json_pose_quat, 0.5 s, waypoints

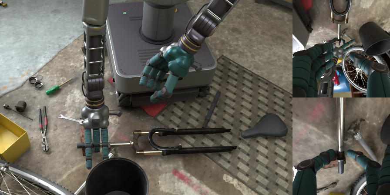R 530 -400 62, 28 -4 -96, 96 -5 28, 40, tips 0 -36 232, 37 159 211, 0 32 234, -37 164 206. L 526 -147 411, 8 -50 -86, 99 -3 10, 56, tips 0 44 232, 37 -40 235, 0 -41 234, -37 -41 234. Camera 1372 -420 1402, -62 18 -76, 20 98 7
{"right": {"position": [0.530, -0.400, 0.062], "rotation": [0.112, 0.721, 0.679, 0.086], "gripper": 0.040, "thumb": [0.000, -0.036, 0.232], "index": [0.037, 0.159, 0.211], "middle": [0.000, 0.032, 0.234], "ring": [-0.037, 0.164, 0.206]}, "left": {"position": [0.526, -0.147, 0.411], "rotation": [0.214, 0.701, 0.663, -0.149], "gripper": 0.056, "thumb": [0.000, 0.044, 0.232], "index": [0.037, -0.040, 0.235], "middle": [0.000, -0.041, 0.234], "ring": [-0.037, -0.041, 0.234]}}

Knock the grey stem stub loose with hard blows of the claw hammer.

{"right": {"position": [0.534, -0.403, 0.056], "rotation": [0.116, 0.720, 0.678, 0.093], "thumb": [0.000, -0.036, 0.231], "index": [0.037, 0.164, 0.207], "middle": [0.000, 0.033, 0.234], "ring": [-0.037, 0.164, 0.207]}, "left": {"position": [0.527, -0.147, 0.412], "rotation": [0.215, 0.701, 0.663, -0.150], "thumb": [0.000, 0.044, 0.231], "index": [0.037, -0.041, 0.234], "middle": [0.000, -0.041, 0.235], "ring": [-0.037, -0.042, 0.235]}}
